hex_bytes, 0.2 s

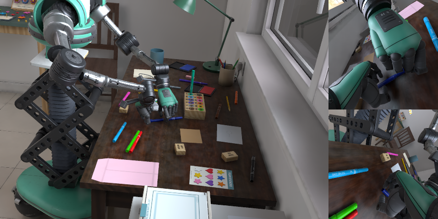R -20 766 1415, 27 96 11, -40 1 92, 9, tips 17 29 106, 18 63 107, 6 43 74, -10 41 66, -21 39 60. L 56 773 1457, 2 100 2, -39 -1 92, 14, tips 17 -27 106, 17 -68 108, 6 -43 74, -10 -40 66, -21 -39 60. Base. Camera 780, 3 44 90, 100 -8 0

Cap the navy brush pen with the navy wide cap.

8437D27EE8056A3805E6C8008008007F382580980080080080080080080080080089F8097FB800800800DA9800800800800800800800800800800800800800800800800800800
